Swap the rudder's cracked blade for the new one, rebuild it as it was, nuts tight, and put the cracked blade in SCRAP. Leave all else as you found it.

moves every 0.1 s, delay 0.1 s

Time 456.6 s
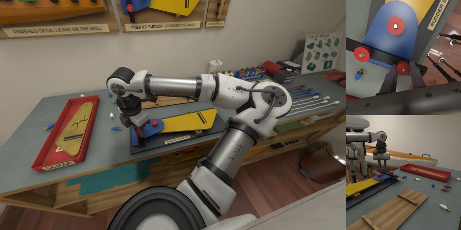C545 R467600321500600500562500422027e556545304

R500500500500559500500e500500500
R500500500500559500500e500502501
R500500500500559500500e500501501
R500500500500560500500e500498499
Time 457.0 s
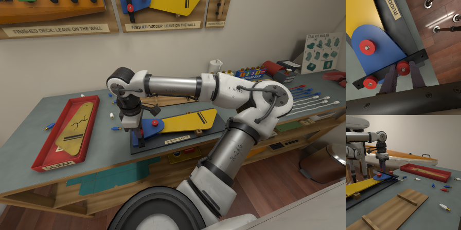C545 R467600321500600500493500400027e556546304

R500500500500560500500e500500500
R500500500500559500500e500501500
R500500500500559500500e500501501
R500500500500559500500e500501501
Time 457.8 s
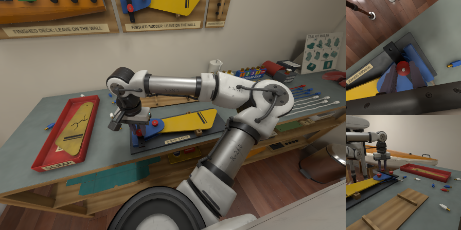C545 R467600321500600500402500522027e556545304

R500500500500559500500e500501500
R500500500500560500500e500495497
R500500500500559500500
R500500500500555500511e498474487
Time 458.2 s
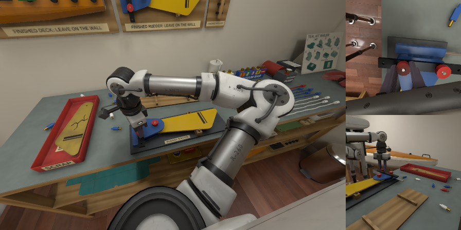C545 R467600321500600500461500592027e556542303

R500500500500536500500
R500500500500515500500
hold
hold
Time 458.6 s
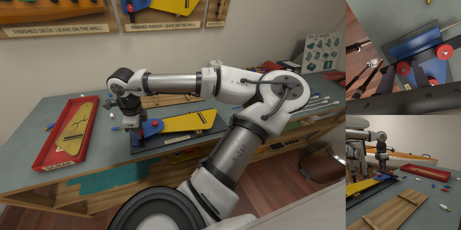C545 R467600321500600499493501600038e556538300

R500500500500500500500
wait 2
R500500500500476500500
R500500500500452500500e503527514
R500500500500442500500
R500500501500441500500
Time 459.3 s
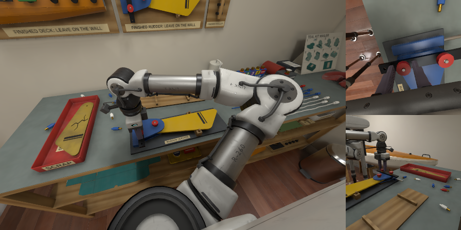C545 R467600321500600499452500588038e556546305

R500500500500441500500
R500501500500441500500
R500500500500441500500e499513506
R500500500501441500500e500506502
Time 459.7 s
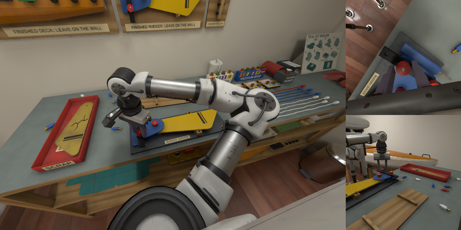C545 R467600321500600499402500522038e556555309

R500500500501441500500e501501500
R500500500500441500500e501498499
R500500500500441500500e500500500
R500500500500441500500e500501500
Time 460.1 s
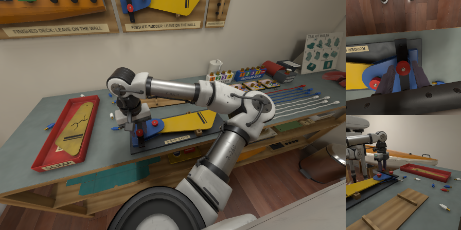C545 R467600321500600500419500441038e556555309

R500500500500440500500e500503501
R500500500500440500500e500498499
R500500500500441500500e500500500
R500500500500441500500e499499500
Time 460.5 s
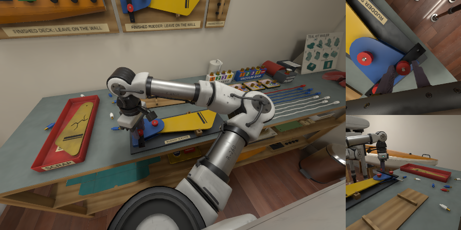C545 R467600321500600500492500400038e556556309

R500500500500441500500e500500500
R500500500500441500500e500500500
R500500500500441500500e500497499
R500500500500441500500e500502501
